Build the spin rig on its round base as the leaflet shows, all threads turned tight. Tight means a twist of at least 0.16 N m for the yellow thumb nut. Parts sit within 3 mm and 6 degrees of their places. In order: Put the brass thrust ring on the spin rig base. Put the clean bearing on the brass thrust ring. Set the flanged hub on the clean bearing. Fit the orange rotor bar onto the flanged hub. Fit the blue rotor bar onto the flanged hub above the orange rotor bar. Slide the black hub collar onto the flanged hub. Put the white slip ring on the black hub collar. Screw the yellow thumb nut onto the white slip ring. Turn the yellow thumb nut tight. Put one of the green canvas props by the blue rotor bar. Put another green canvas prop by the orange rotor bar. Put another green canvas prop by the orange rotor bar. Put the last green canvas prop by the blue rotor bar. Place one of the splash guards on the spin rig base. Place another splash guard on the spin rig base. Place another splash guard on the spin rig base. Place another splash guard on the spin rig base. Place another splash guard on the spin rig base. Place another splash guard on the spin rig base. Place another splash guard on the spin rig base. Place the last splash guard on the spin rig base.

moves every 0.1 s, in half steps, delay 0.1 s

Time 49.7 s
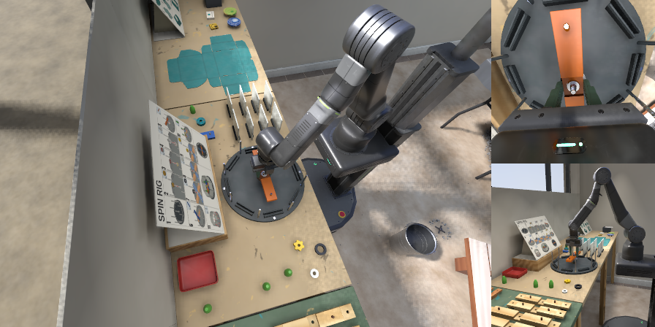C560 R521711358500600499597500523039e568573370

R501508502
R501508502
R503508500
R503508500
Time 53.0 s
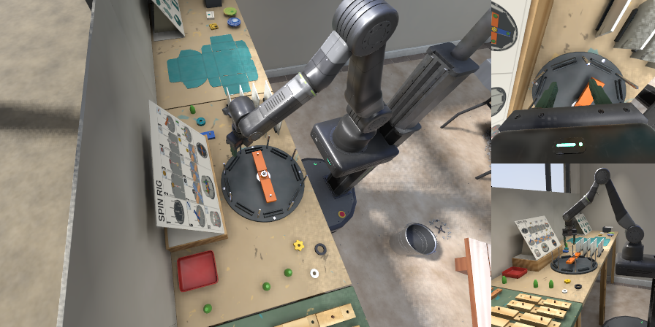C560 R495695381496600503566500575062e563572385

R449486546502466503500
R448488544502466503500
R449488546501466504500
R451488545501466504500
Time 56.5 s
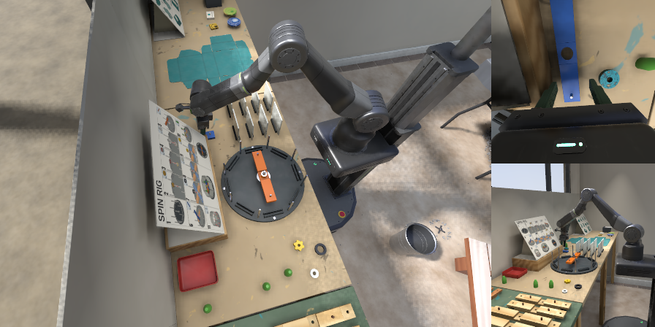C560 R453719416487599497477500597062e529601402

R502534499
R503524500
R503512500
hold
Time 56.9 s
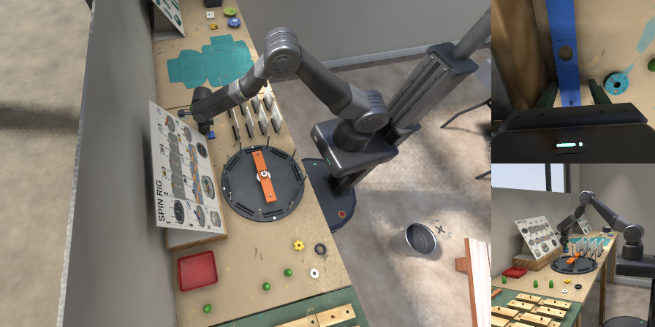C560 R453726416487599497477500597062e526605402

R502500499
R502498499500498500465
hold
hold
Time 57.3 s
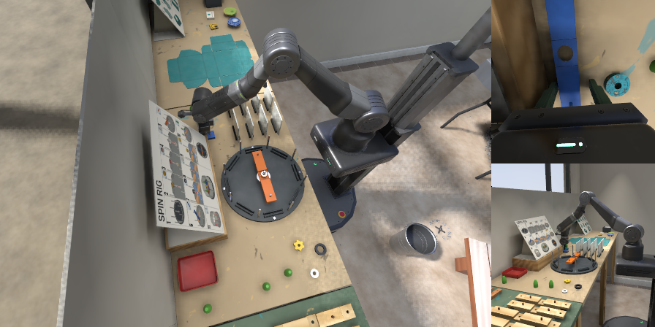C560 R453726416487599497476500597062e526605402

hold
hold
hold
hold
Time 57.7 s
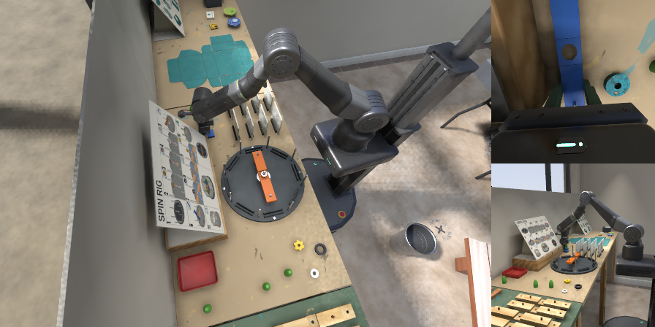C560 R453726416487599497476500597039e526605402

hold
R503480500
R504456499
R510430500
R518414501
R531406504
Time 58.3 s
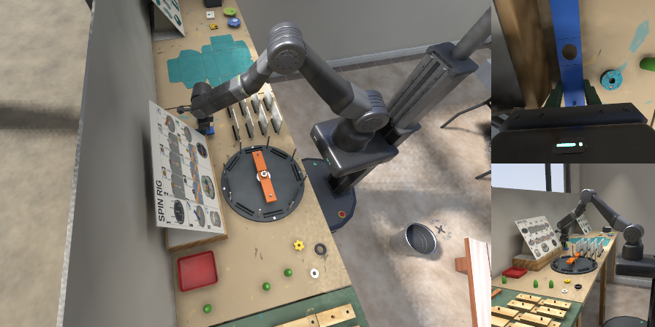C560 R454715417487599497476500597039e533596402

R544406505
R558410504
R571420504500502500500
R582432503
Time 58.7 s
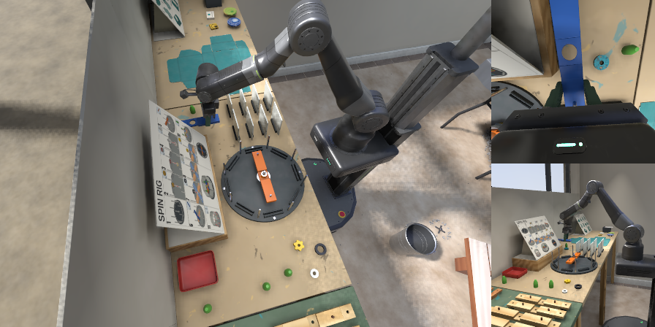C560 R465695418486599497476500597039e548581403

R589440498
R596450490
R599460485
R600468477
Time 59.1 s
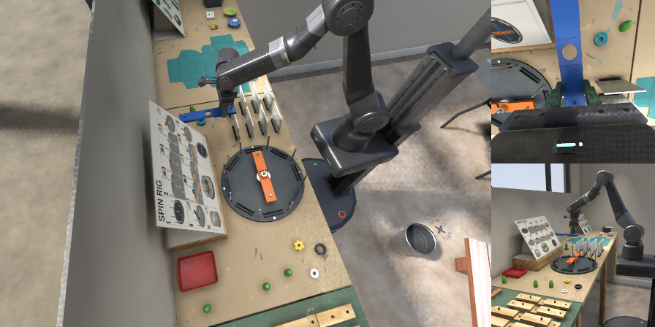C560 R484683417486599497477500597039e567568402

R600476467
R597484456
R593490447
R586494438
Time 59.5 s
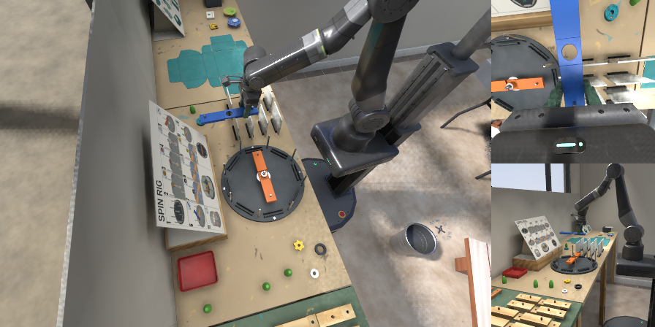C560 R506679409486599497477500597039e586560399

R579498428
R571502421
R562508416
R554514412
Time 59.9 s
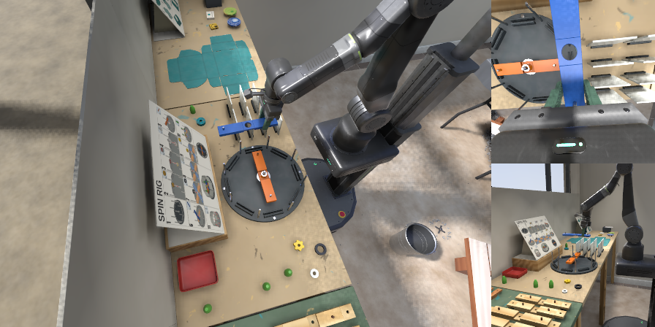C560 R523679393486599497477499597039e599557396

R547522407497502500500
R540532407
R532544410
R523560420
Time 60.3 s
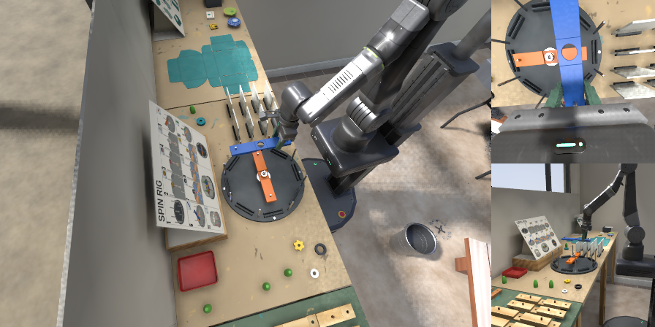C560 R533685373486599497478500598039e599558390

R516572435
R510574460
R505570484
R500556497
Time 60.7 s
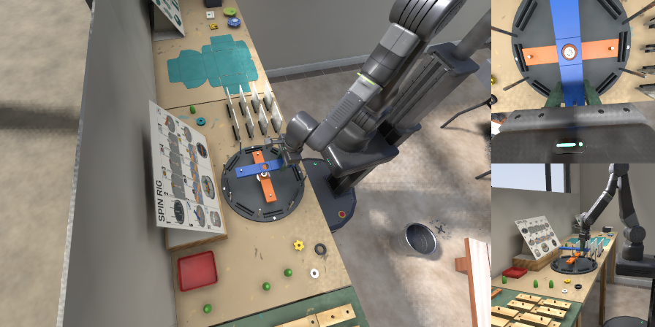C560 R537701362487599497478500597039e586563377

R500538500
R500518500
hold
R501498502
